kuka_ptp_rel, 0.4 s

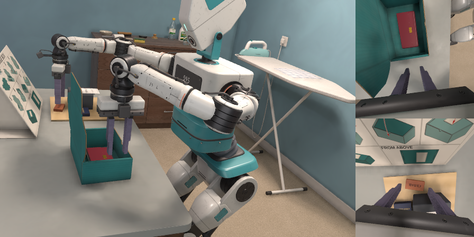R joints 98 55 -93 66 -87 95 -149, 538 -450 65, -1 0 -100, -35 -94 0, 91. L joints 102 42 -85 91 99 -103 -44, 490 223 137, 0 0 -100, -100 7 0, 36. Torso joints 199. Base. Camera 816 1096 625, -48 -80 -37, -88 46 14

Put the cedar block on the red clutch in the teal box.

R: PTP_REL {A1 -1.38, A2 0.33, A3 -0.16, A4 0.31, A5 -0.20, A6 -1.50, A7 -0.04}
L: PTP_REL {A1 -0.01, A2 -0.07, A3 -0.02, A4 -0.06, A5 -0.02, A6 0.00, A7 0.00}
